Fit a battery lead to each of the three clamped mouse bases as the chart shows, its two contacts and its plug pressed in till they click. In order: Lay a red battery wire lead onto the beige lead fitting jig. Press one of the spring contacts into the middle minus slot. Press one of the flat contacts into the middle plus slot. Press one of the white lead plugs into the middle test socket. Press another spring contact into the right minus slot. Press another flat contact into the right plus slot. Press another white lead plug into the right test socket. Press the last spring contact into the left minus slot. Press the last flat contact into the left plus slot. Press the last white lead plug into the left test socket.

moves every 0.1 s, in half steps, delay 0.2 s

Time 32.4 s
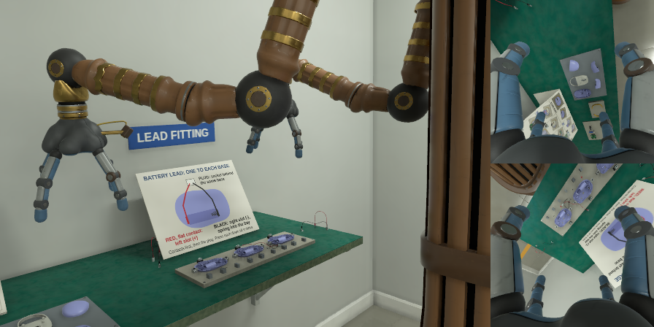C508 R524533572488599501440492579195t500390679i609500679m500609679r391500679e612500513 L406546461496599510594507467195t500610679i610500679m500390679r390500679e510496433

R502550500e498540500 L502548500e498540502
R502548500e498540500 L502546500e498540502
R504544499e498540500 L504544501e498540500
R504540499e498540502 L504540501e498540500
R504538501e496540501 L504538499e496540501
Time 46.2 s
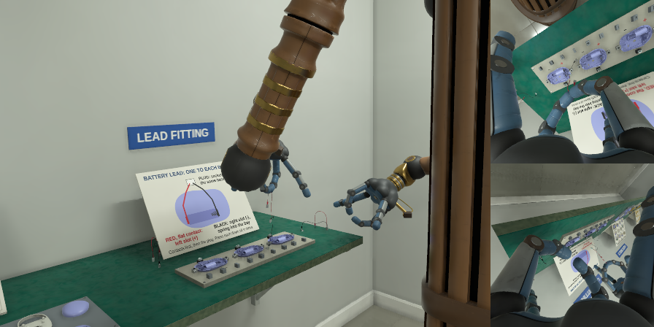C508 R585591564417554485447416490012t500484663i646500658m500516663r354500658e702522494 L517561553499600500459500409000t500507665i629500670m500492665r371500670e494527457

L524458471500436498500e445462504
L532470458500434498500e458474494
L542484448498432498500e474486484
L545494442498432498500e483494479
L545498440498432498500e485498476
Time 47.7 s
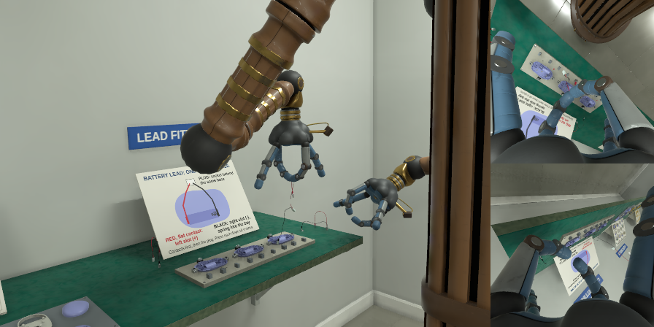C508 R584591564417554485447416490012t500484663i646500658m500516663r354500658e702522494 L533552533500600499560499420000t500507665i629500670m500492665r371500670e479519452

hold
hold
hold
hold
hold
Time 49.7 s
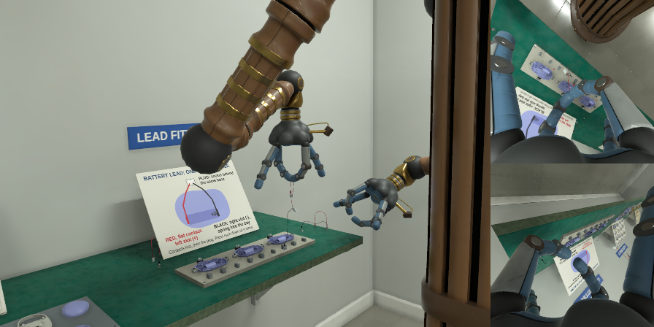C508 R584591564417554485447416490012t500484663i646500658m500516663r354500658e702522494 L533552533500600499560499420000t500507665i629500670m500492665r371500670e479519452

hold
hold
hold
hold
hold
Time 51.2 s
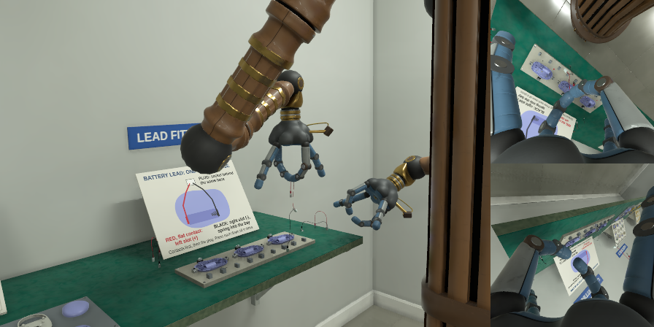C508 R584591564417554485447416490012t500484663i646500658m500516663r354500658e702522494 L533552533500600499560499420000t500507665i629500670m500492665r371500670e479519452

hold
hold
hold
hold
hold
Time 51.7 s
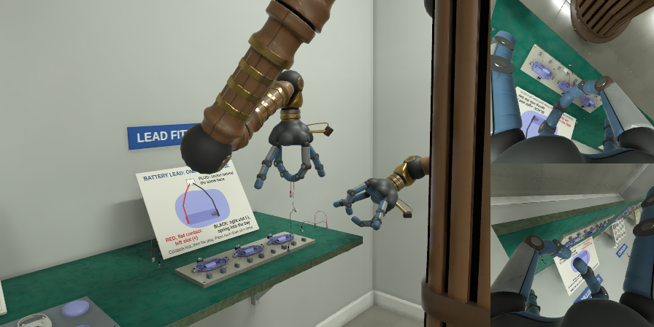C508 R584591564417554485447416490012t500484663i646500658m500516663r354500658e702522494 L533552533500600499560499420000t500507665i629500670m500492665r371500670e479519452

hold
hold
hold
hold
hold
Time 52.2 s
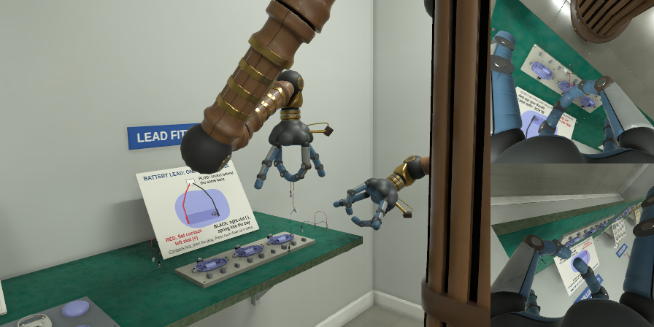C508 R584591564417554485447416490012t500484663i646500658m500516663r354500658e702522494 L533552533500600499560499420000t500507665i629500670m500492665r371500670e479519452

hold
hold
hold
hold
hold
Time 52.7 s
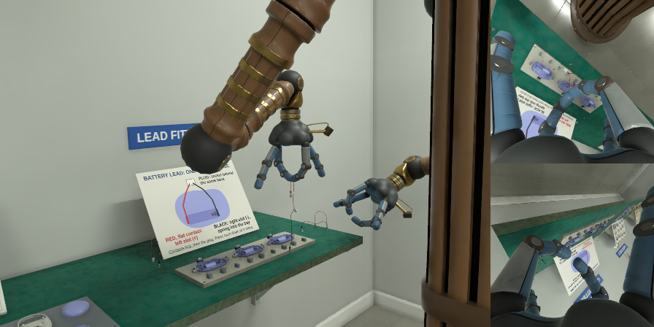C508 R584591564417554485447416490012t500484663i646500658m500516663r354500658e702522494 L533552533500600499560499420000t500507665i629500670m500492665r371500670e479519452

hold
hold
hold
hold
hold
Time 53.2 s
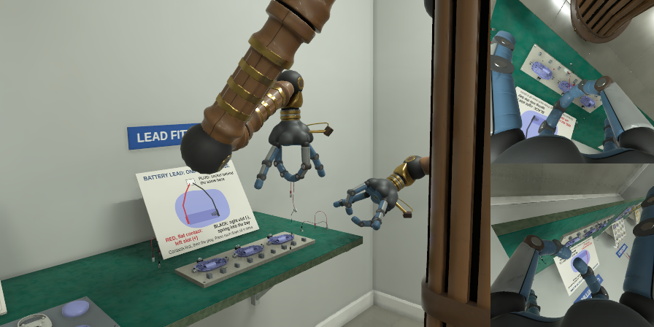C508 R584591564417554485447416490012t500484663i646500658m500516663r354500658e702522494 L533552533500600499560499420000t500507665i629500670m500492665r371500670e479519452

hold
hold
hold
hold
hold
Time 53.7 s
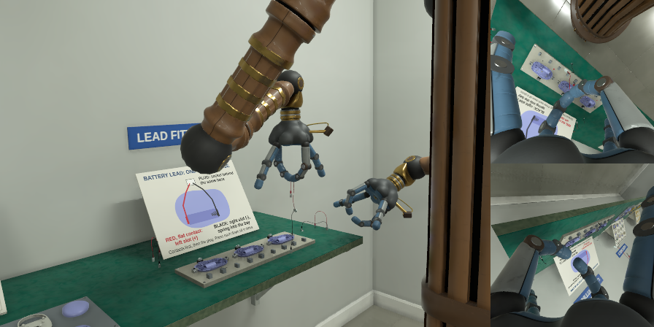C508 R584591564417554485447416490012t500484663i646500658m500516663r354500658e702522494 L533552533500600499560499420000t500507665i629500670m500492665r371500670e479519452

hold
hold
hold
hold
hold
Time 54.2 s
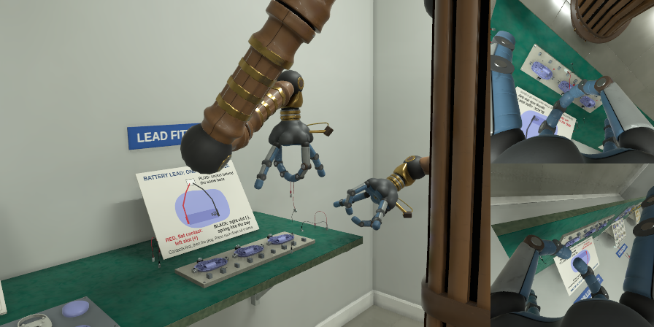C508 R584591564417554485447416490012t500484663i646500658m500516663r354500658e702522494 L533552533500600499560499420000t500507665i629500670m500492665r371500670e479519452

hold
hold
hold
hold
hold
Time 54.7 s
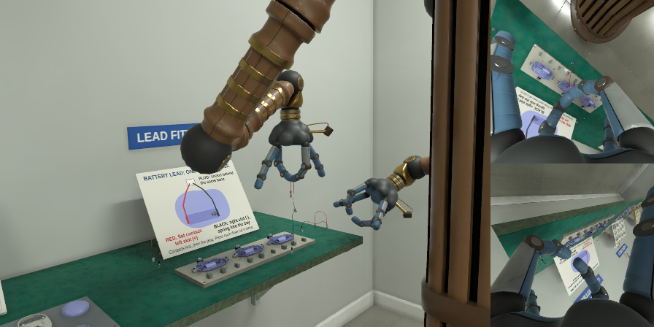C508 R584591564417554485447416490012t500484663i646500658m500516663r354500658e702522494 L533552533500600499560499420000t500507665i629500670m500492665r371500670e479519452

hold
hold
hold
hold
L505502497502498500500e496496501
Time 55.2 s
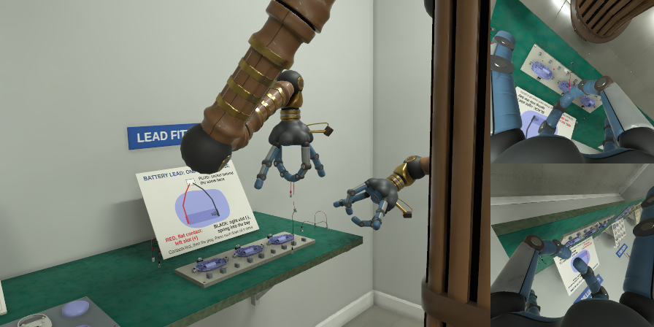C508 R584591564417554485447416490012t500484663i646500658m500516663r354500658e702522494 L533552533500600499560499420000t500507665i629500670m500492665r371500670e479519452

L508508499502496500500e489490504
L510514499500494500500e482482510
L514518500500492500500e478478513
L514522500500492500500e478476515
L512524500500492500500e478476513
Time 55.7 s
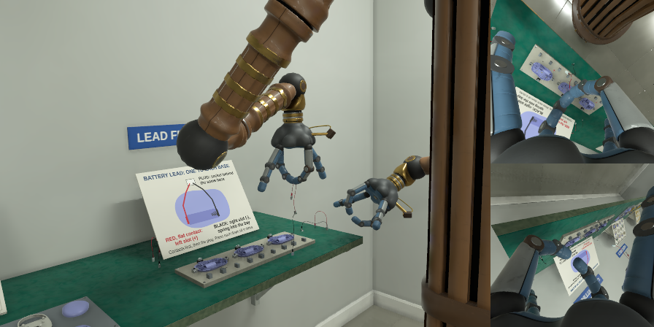C508 R584591564417554485446416490012t500484663i646500658m500516663r354500658e701522494 L535555533500600500564500423000t500507665i629500670m500492665r371500670e476515454

L505526495e473472504
L492528489e462466494
L473528478e455464477
L458526470500498498500e462478456
L453528465e472490443
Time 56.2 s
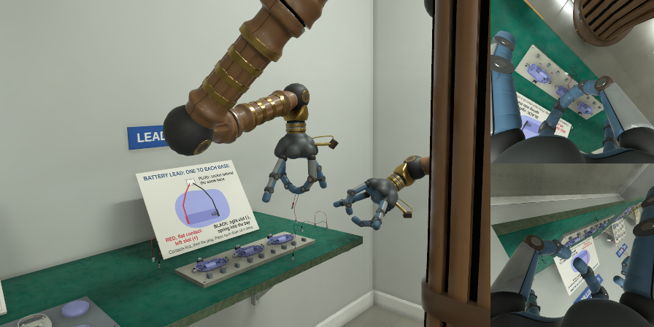C508 R584591564417554485447416490012t500484663i646500658m500516663r354500658e701522494 L534563532499600500567500425000t500507665i629500670m500492665r371500670e467507454

L457530465
L460534468
L464540468
L468544469
L472546472
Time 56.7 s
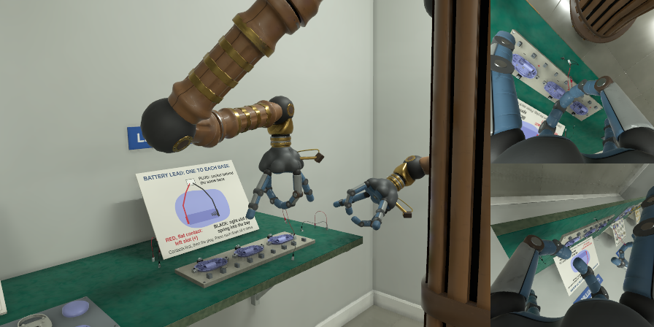C508 R584591564417554485446416490012t500484663i646500658m500516663r354500658e702522494 L522573523500600500567500426000t500507665i629500670m500492665r371500670e462506439

L476544474
L479544479
L484542484e508512473
L488538488e511514477
L488532486
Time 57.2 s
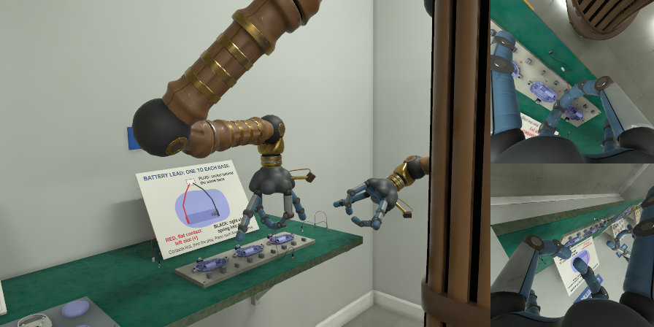C508 R584591564417554485446416490012t500484663i646500658m500516663r354500658e701522494 L516586517500600499567500426000t500507665i629500670m500492665r371500670e462507429

L480530483
L477528480
L475524478
L475524478
L475522480
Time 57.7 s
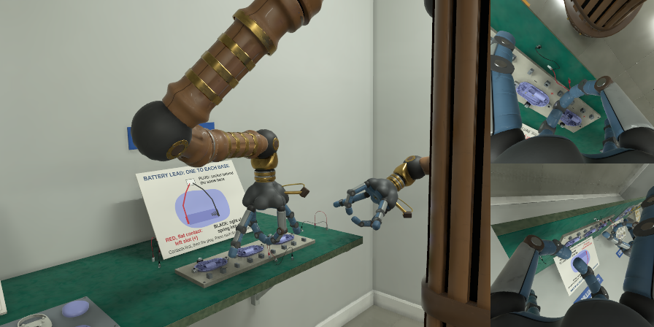C508 R584591564417554485446416490012t500484663i646500658m500516663r354500658e701522494 L510594513500600500567500426000t500507665i629500670m500492665r371500670e462507423

L482518485
L489510490
L495504495
hold
hold
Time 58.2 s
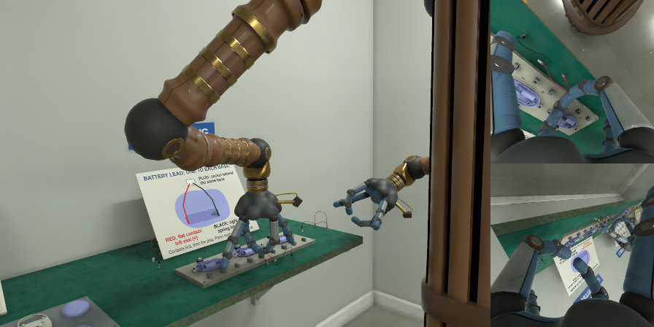C508 R584591564417554485446416490012t500484663i646500658m500516663r354500658e701522494 L506599510500600500567500426000t500507665i629500670m500492665r371500670e461506418

hold
hold
hold
L502500498
hold
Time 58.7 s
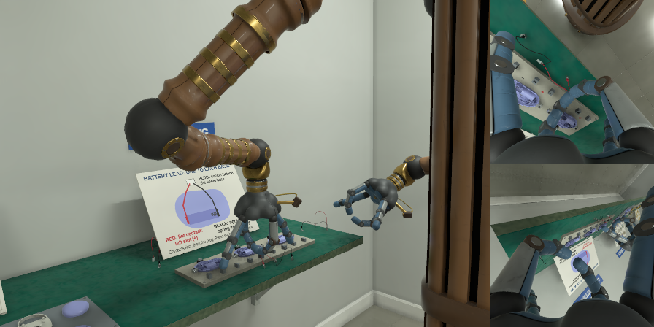C508 R584591564417554485446416490012t500484663i646500658m500516663r354500658e701522494 L506599510500600500567500426000t500507665i629500670m500492665r371500670e461506418

L502498498
L502498498
hold
hold
hold
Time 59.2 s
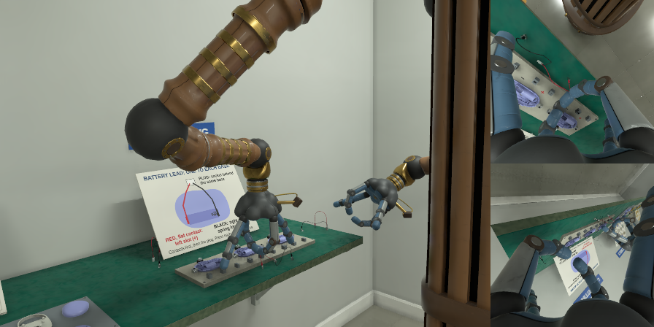C508 R584591564417554485446416490012t500484663i646500658m500516663r354500658e701522494 L506599510500600500567500426000t500507665i629500670m500492665r371500670e461506419

hold
hold
hold
hold
hold
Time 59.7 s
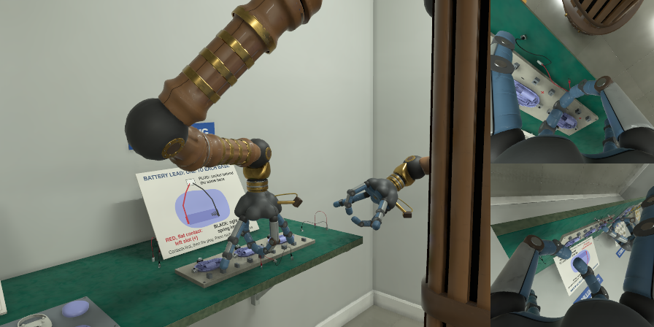C508 R584591564417554485446416490012t500484663i646500658m500516663r354500658e701522494 L506599510500600500567500426000t500507665i629500670m500492665r371500670e462506419

hold
hold
hold
hold
hold
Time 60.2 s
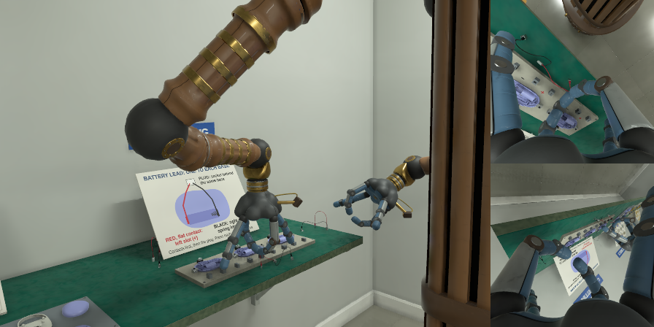C508 R584591564417554485446416490012t500484663i646500658m500516663r354500658e701522494 L506599510500600500567500426000t500507665i629500670m500492665r371500670e461506419

hold
hold
hold
hold
hold
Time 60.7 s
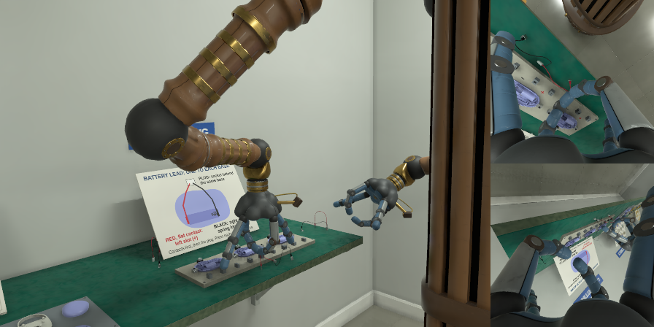C508 R584591564417554485446416490012t500484663i646500658m500516663r354500658e701522494 L506599510500600500567500426000t500507665i629500670m500492665r371500670e461506419

hold
hold
hold
hold
hold
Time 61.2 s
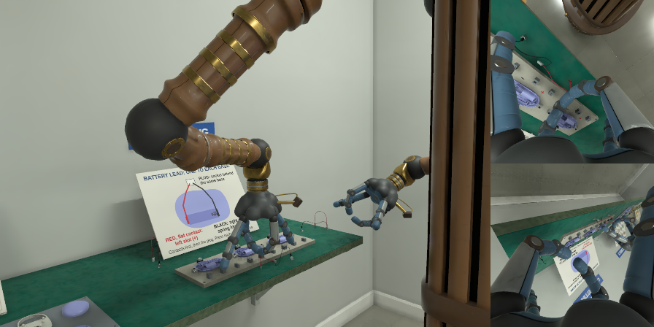C508 R584591564417554485446416490012t500484663i646500658m500516663r354500658e701522494 L506599510500600500567500426000t500507665i629500670m500492665r371500670e461506419

L500502498505500497500
L500506498509500491500
L499510496512500488500
L499512496514500486500
L500508498510500489500
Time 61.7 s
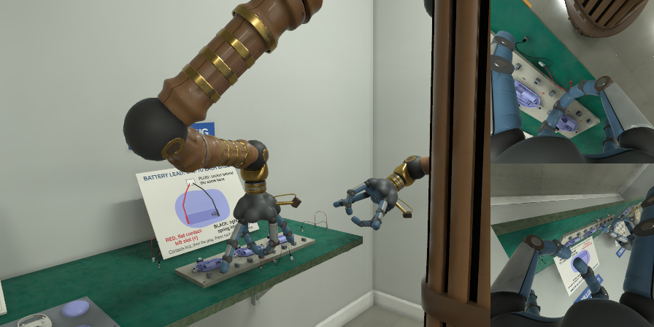C508 R584591564417554485447416490012t500484663i646500658m500516663r354500658e701522494 L506600510505600505567500426000t500507665i629500670m500492665r371500670e462506413

L504502501
hold
hold
hold
hold
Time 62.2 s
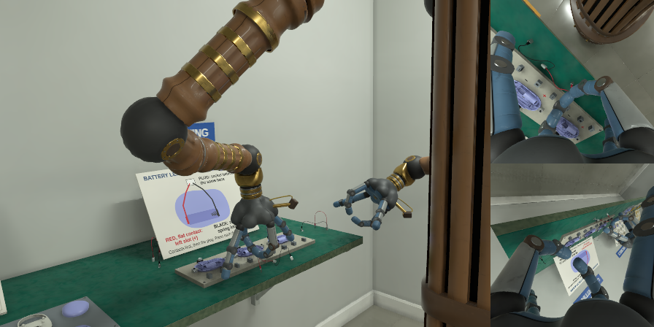C508 R584591564417554485446416490012t500484663i646500658m500516663r354500658e701522494 L507601510510599509567500426000t500507665i629500670m500492665r371500670e463506410

hold
Lt500497497i502500499m500504497r498500498
Lt500503498i509500494m500498498r491500493
Lt500509498i514500490m500493498r485500489
Lt500509499i514500489m500491499r485500489
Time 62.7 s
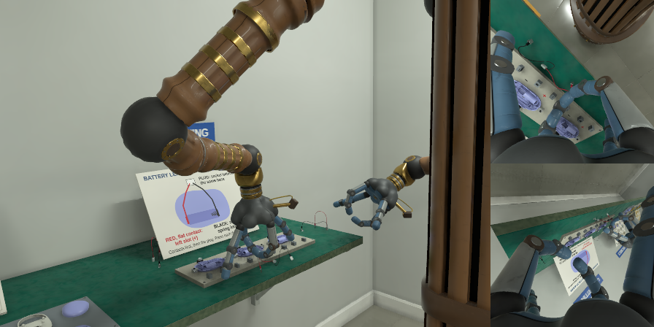C508 R584591564417554485446416490012t500484663i646500658m500516663r354500658e701522494 L507601510510599509567500426000t500508664i632500668m500492664r369500669e463506410

Lt500507500r491500493
hold
hold
hold
hold
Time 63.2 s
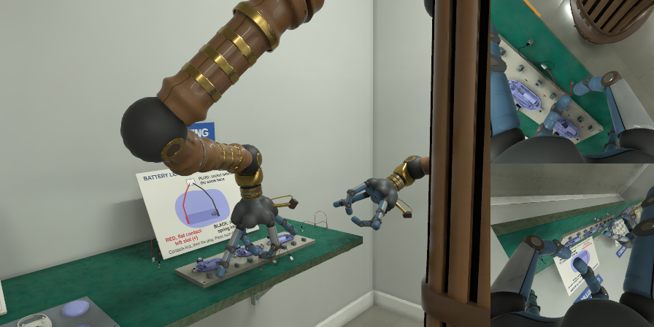C508 R584591564417554485446416490012t500484663i646500658m500516663r354500658e701522494 L507601510510599509567500426014t500517663i646500658m500483663r355500658e463506410

hold
hold
hold
hold
L502500500500490500500t500502500m500498500
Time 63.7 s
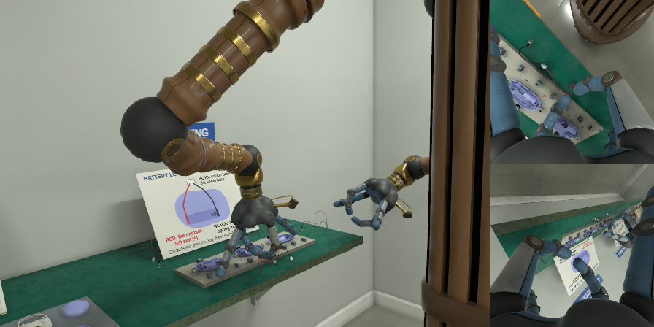C508 R584591564417554485446416490012t500484663i646500658m500516663r354500658e701522494 L507601510510599509567500426014t500517663i646500657m500483663r354500658e463506410

L502500500498476502500
L502498500493456503500
L506498501492440503500e543542494
L504500503493434503500
L504500503493434505500
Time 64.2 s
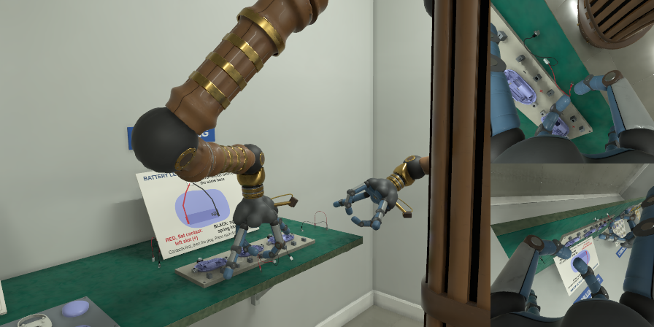C508 R584591564418554485446416490012t500484663i646500658m500516663r354500658e701522494 L507601510507600508587498451018t500519663i646500657m500481663r354500658e469513408

L504504501495438505500
L504510501497448506500
L502520500497470504500
L502528500
L500530498
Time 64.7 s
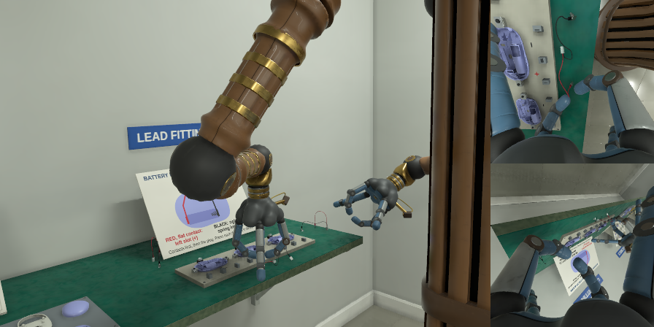C508 R584591564417554485446416490012t500484663i646500658m500516663r354500658e701522494 L507604511500600505600500500018t500519663i646500657m500481663r354500658e483524407

L500526498
L500516498
L502506498
hold
L500500498
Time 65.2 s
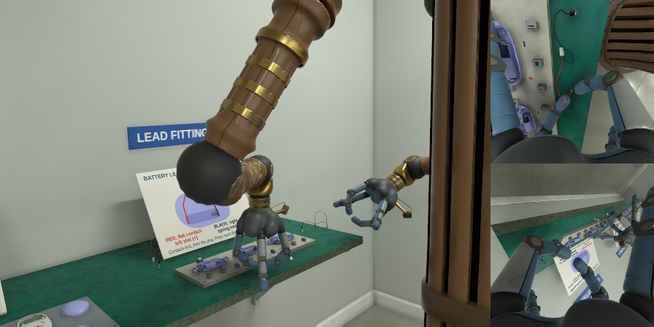C508 R584591564417554485446416490012t500484663i646500658m500516663r354500658e701522494 L507610511500600505600500499018t500519663i646500657m500481663r354500658e485525407

hold
hold
Lt500499500m500501500
Lt500495500m500505500
hold
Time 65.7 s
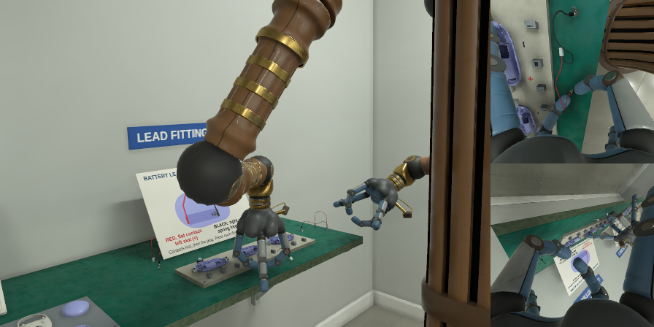C508 R584591564417554485446416490012t500484663i646500658m500516663r354500658e701522494 L507610511500600505600500499018t500519663i646500657m500481663r354500658e485525407

Lt500495500m500505500
Lt500495500m500506500
Lt500495500m500505500
Lt500495500m500506500
Lt500495500m500506500
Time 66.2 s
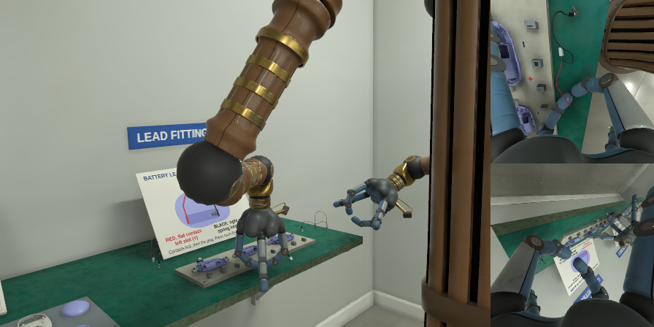C508 R584591564417554485446416490012t500484663i646500658m500516663r354500658e701522494 L507610511500600505600500499002t500511663i646500657m500489664r354500658e485525407

Lt500499499i500500501m500503498
Lt500497498i494500505m500505496r505500504
Li493500506r507500506
Lr508500506
Lr508500506
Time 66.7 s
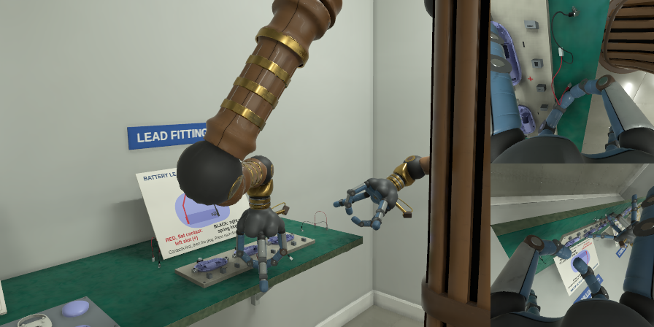C508 R584591564417554485446416490012t500484663i646500658m500516663r354500658e701522494 L507610511500600505600500499000t500508663i639500664m500492663r358500661e485525407

Li502500498r506500505
Li502500498r505500504
Li502500498
Lt500498498m500504497r501500500
hold
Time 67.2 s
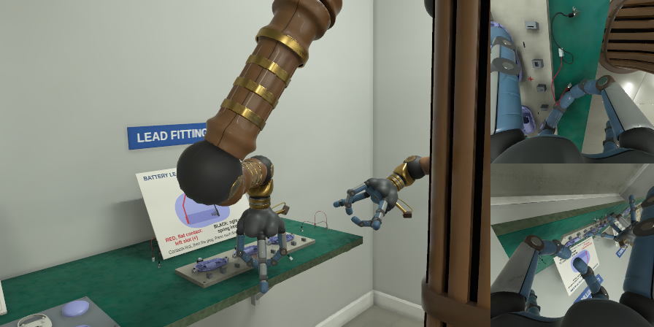C508 R584591564417554485446416490012t500484663i646500658m500516663r354500658e701522494 L507610511500600505600500499000t500508663i635500667m500492663r367500668e485525407

Li503500498m500503497r501500500
hold
Lt500499499
hold
Lm500503498
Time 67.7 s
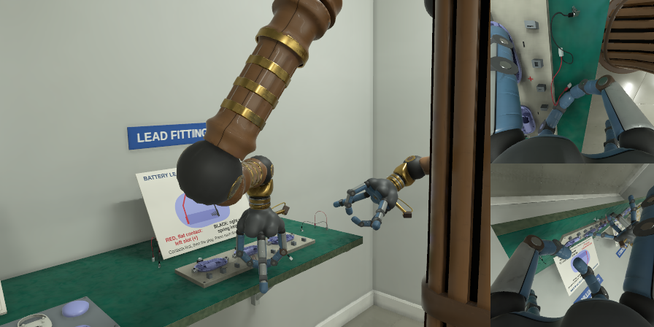C508 R584591564417554485446416490012t500484663i646500658m500516663r354500658e701522494 L507610511500600505600500499000t500508663i637500665m500492663r369500668e485525407

hold
hold
hold
hold
hold
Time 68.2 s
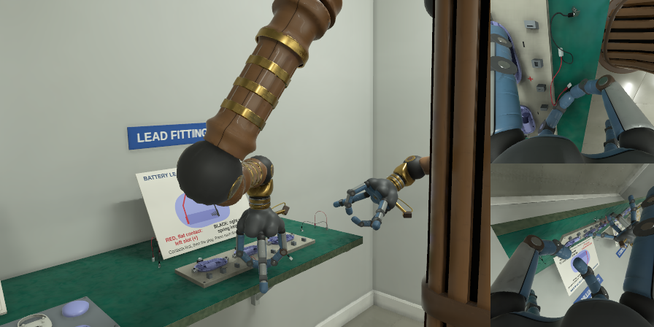C508 R584591564417554485446416490012t500484663i646500658m500516663r354500658e701522494 L507610511500600505600500499000t500508663i638500665m500492663r369500668e485525407

hold
Lt500499499
Lm500502498
hold
hold
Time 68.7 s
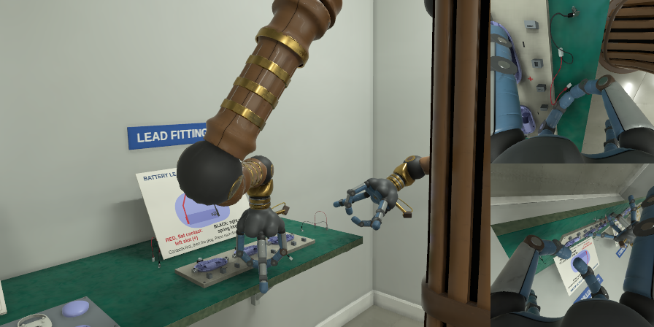C508 R584591564417554485446416490012t500484663i646500658m500516663r354500658e701522494 L507610511500600505600500499000t500508663i638500665m500492663r369500668e485525407

hold
hold
hold
hold
hold
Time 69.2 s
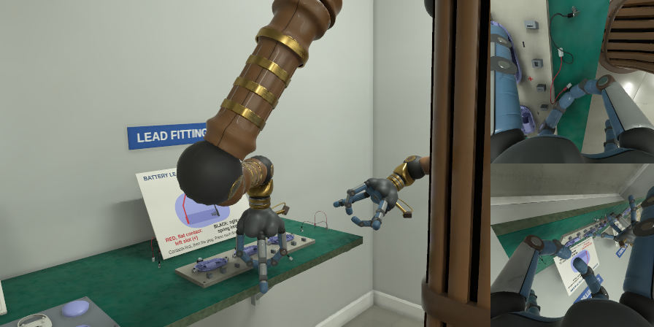C508 R584591564417554485446416490012t500484663i646500658m500516663r354500658e701522494 L507610511500600505600500499000t500508662i638500665m500492663r369500668e485525407

hold
hold
hold
hold
hold
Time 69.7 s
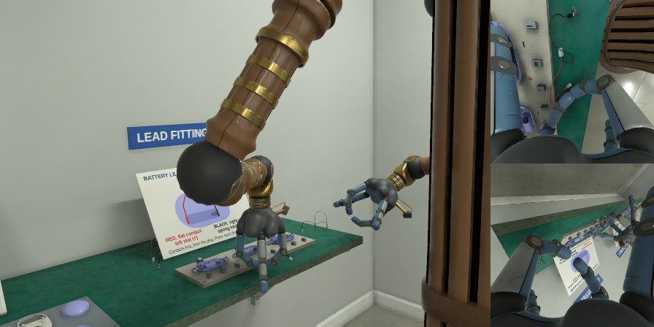C508 R584591564417554485446416490012t500484663i646500658m500516663r354500658e701522494 L507610511500600505600500499000t500508662i638500665m500492663r369500668e485525407

hold
hold
hold
hold
hold
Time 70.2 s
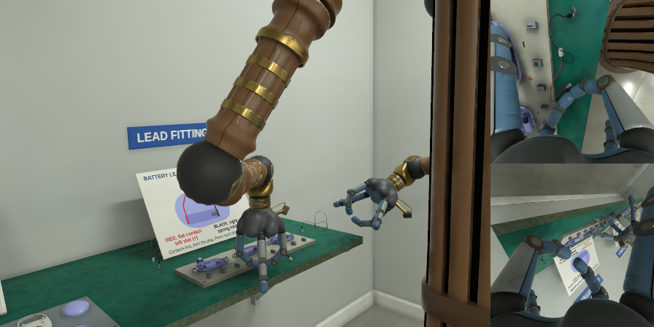C508 R584591564417554485446416490012t500484663i646500658m500516663r354500658e701522494 L507610511500600505600500499000t500508662i638500665m500492663r369500668e485525407

hold
hold
hold
hold
Rt500499500m500501500 L500486498
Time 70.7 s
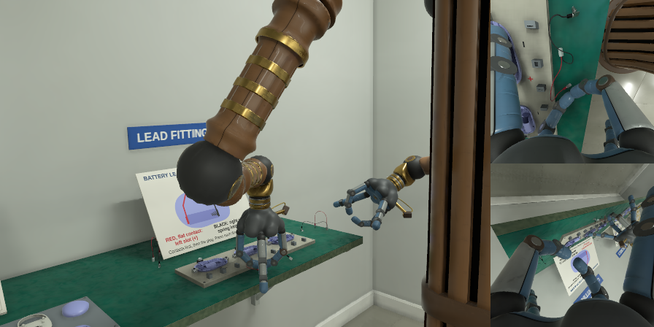C508 R584591564417554485446416490012t500484663i646500658m500516663r354500658e701522494 L507610511500600505600500499000t500508662i638500665m500492663r369500668e485525407

L500468498t500501499i501500499m500501498r498500499
L500446498t500505500i505500496m500496500r492500494
R498500498498502500500 L501432496502502498500t500509500m500491500r488500492
R489498492491506495500 L498430488507514497500t500508501m500491501r489500491
R478498485482514487500 L491438476511526496500i505500495m500494501r492500494
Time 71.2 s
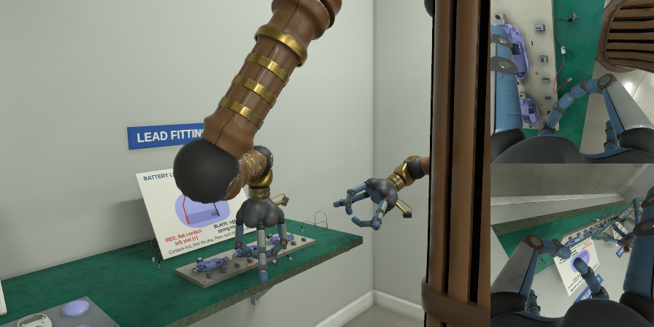C508 R584591564417554485446416491013t500484663i646500658m500516663r354500658e701522494 L507599511500600506600500499005t500513662i640500663m500489662r362500664e483523406

R465498477473522478500e478514487 L488460472513532496500t500501501i504500496
R455498473468530473500e468522485 L488482470513534496500i504500496
R449498472466534471500e465524493 L488492470515534496500t500499500m500501500
R450498470464536470500 L488496470517538496500
R449498472466538471500 L487498468519540497500
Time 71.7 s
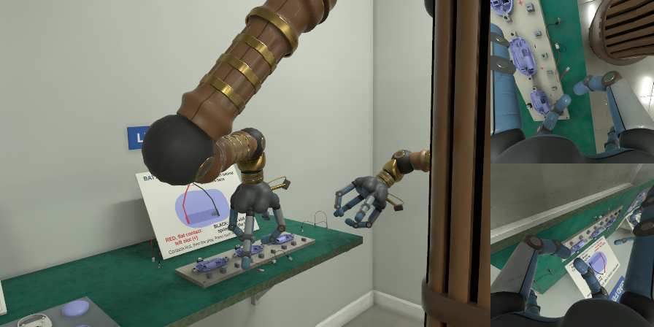C508 R574592558427567487433431526014t500483663i646500658m500517663r354500658e695526492 L505590505506598517595499470014t500517663i642500661m500483663r354500657e473511393

R448500470466540471500 L485498461522544499500t500499500e465426436
R446498470466544469500 L484500457526548500500e463416436
R446498468468548469500 L482500455530552502500i505500496
R444498468470552469500 L483502453534554505500
R442500467470554467500 L483502453536554505500
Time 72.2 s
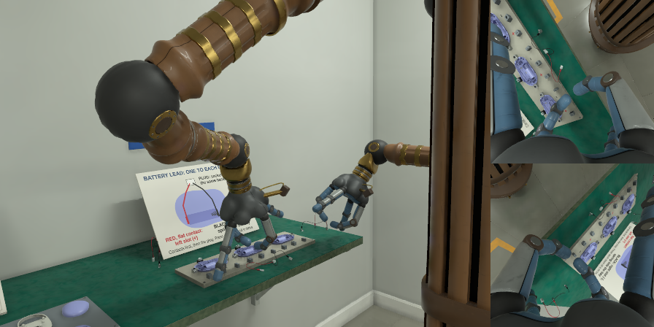C508 R560592550443582490439466571014t500483663i646500658m500517663r354500658e680534490 L500589495517593533573511432012t500516663i643500661m500484663r354500658e463491376

R440500467472556468500 L481500453537552509500i501500499
R442500469476554470500 L480500455537550511500
R457498477483542477500 L485500465529538508500e474434498
R474500484490530484500 L489498476521524507500e512484471
R480500485494524487500 L497500479517518507500e526506463
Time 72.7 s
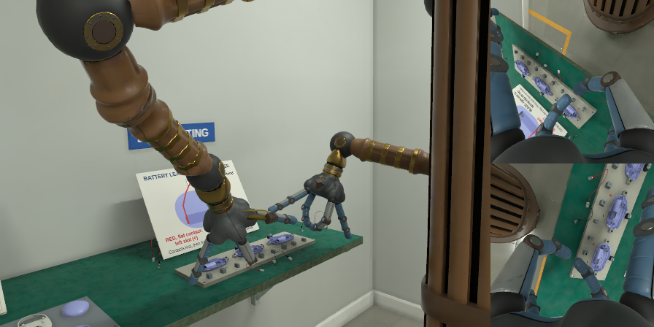C508 R545593542463593493477498597014t500483663i646500658m500517663r354500658e660541494 L495590484529581551534541415012t500516663i646500657m500484663r354500658e454467370

R480498485494524489500 L499498480515518506500e525506467
R480498487494524489500 L494500483515518506500e522504471
R477500489494524489500 L492500485517518509500e522506473
R476502486494524489500 L494502483519518509500e531512466
R476502486496524489500 L495500481519518509500e554528451
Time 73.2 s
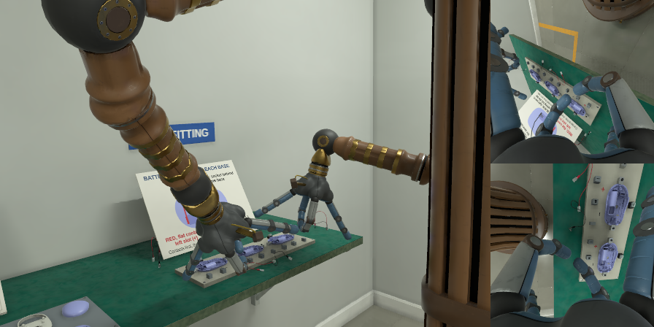C508 R539593538473596495502506600014t500483663i646500658m500517663r354500658e650543498 L494589479533575558516556419012t500516663i646500657m500484663r354500658e462469360

R478500487497524490500 L495498481519518511500e573544446
R480500485496526487500 L497498481519518511500
R478502487496526489500 L497498481519518509500
R480518487497522490500 L493502477523522511500
R481532489497522490500 L492502475528524516500e567538471
